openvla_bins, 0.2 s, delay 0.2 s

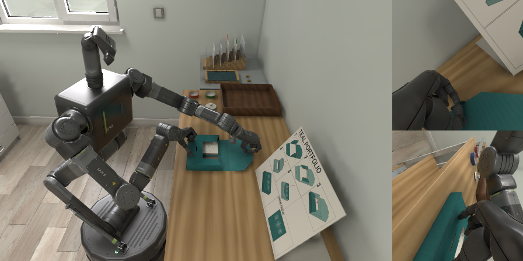R -18 77 1317, 58 66 48, 4 -61 79, 64, tips 17 -9 122, 16 96 126, 6 44 75, -10 40 66, -21 39 60. L 279 110 1332, 19 78 60, -98 14 13, 0, tips 18 -37 105, 19 -50 107, 6 -45 64, -10 -42 57, -22 -41 52. Base. Camera 907, 1 -80 -61

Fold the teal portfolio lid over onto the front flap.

128 128 128 128 128 128 163 128 128 128 128 128 128 128 128 128 128 128 128 128 128 128 118 111 116 126 154 97 0 128 128 128 128 128 128 128 128 128 128 128 128 128 128 128 128 128 128
